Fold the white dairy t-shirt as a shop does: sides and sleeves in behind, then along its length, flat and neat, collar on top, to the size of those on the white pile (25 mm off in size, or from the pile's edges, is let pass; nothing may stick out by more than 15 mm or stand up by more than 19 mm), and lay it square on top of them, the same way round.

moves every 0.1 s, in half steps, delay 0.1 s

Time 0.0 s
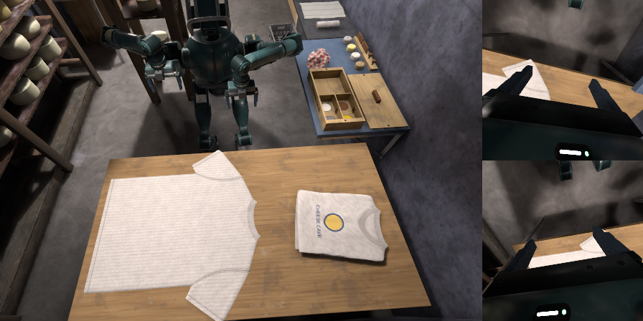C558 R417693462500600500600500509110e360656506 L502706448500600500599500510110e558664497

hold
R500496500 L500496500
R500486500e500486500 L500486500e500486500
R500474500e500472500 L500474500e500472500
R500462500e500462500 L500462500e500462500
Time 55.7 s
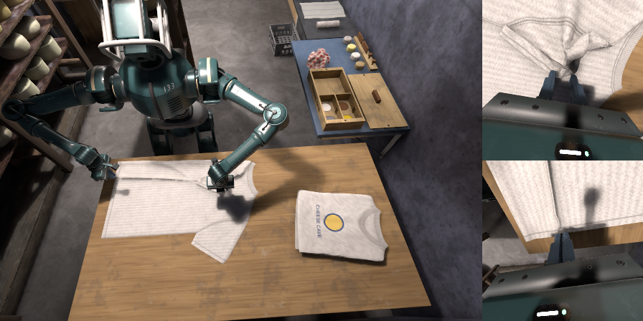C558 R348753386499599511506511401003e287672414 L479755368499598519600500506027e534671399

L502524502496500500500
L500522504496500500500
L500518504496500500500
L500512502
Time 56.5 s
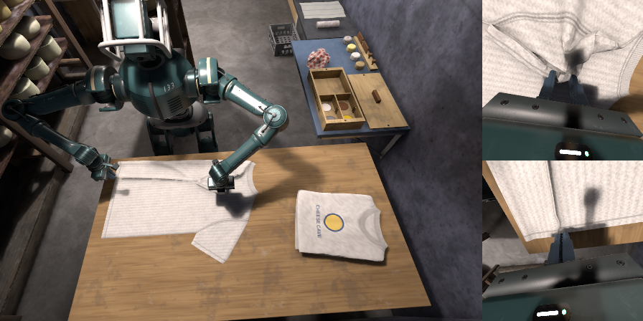C558 R348753386499599511506511401003e287672414 L479761369499599515600500506027e534673399

hold
L500500500500500500490
L500500500500500500490
hold
hold
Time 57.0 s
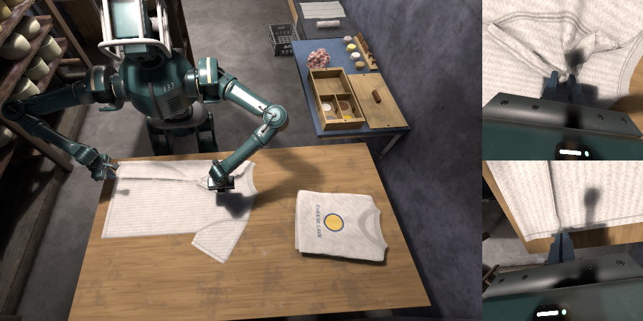C558 R348753386499599511506511401003e287672414 L479761369499599515600500506017e534673399

L500500500500500500494
hold
hold
hold
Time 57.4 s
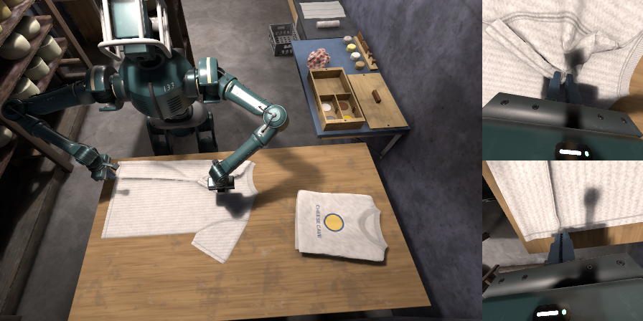C558 R348753386499599511506511401003e287672414 L479761369499599515600500506012e534673399

L500500500500500500494
L500500500500500500494
hold
hold
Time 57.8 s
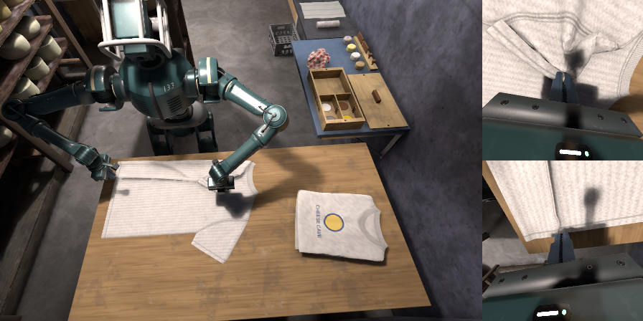C558 R348753386499599511506511401003e287672414 L479761369499599515600500506004e534673399

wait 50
L500494498
L500486498
L502480496
L502478496
L500476496
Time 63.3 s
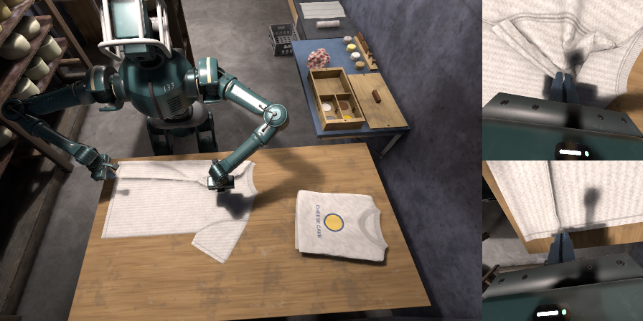C558 R348753386499599511506511401003e287672414 L479759368499599515600500506004e534672400

L500474494
L500472494
L500472494
L500474494
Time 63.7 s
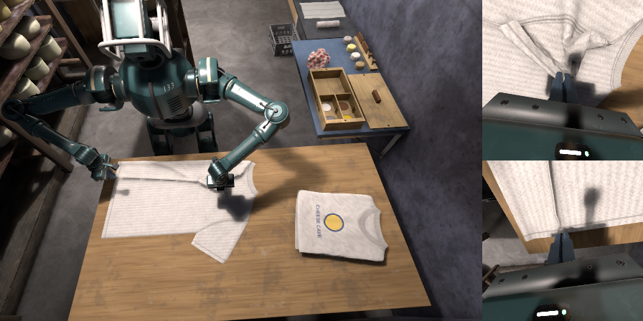C558 R348753386499599511506511401003e287672414 L479753367499599515600500506004e535669400

L502476496
L500480496
L500484496
hold
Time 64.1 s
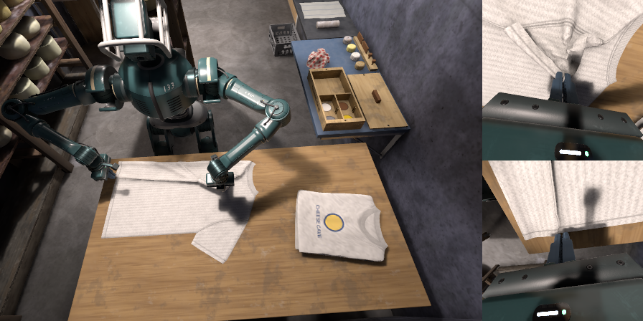C558 R348753386499599511506511401003e287672414 L479748366499599515600500506004e535667401

hold
L500500500
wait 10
R500496500 L502490506
R500490498 L501480512
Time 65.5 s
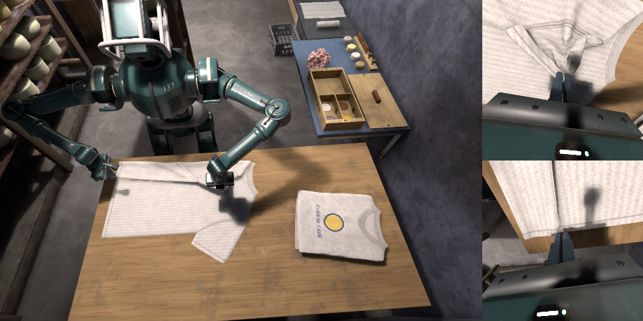C558 R348753386499599511506511401003e287672414 L479747366499599515600500506004e535667401

R500486496 L499474518e509482513
R502486494 L501470520
R500484494 L500466522
R500480494 L500462524
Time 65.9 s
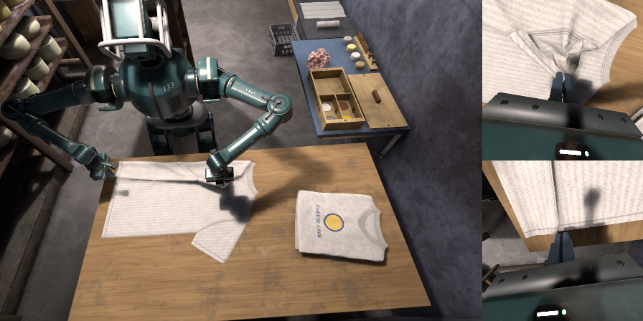C558 R348751385499599511506511401003e287671414 L479741369499599515600500506004e537664404

R500478496 L500458526
R500480494 L500460526
R500480494 L498460526
R500480494 L498462526
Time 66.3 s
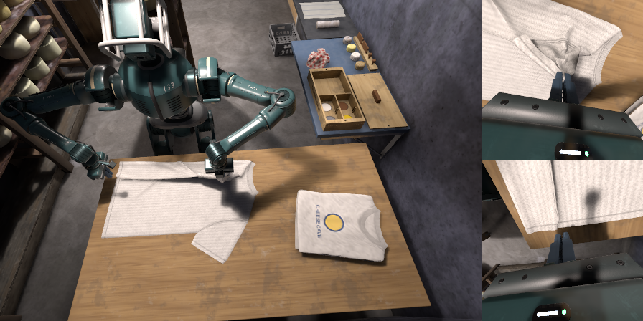C558 R348746384499599511506511401003e287670415 L479733375499599515600500506004e540661408

R500482494 L500464524
R500484494 L501468520
R500486496 L499472516
R500490498 L499478516
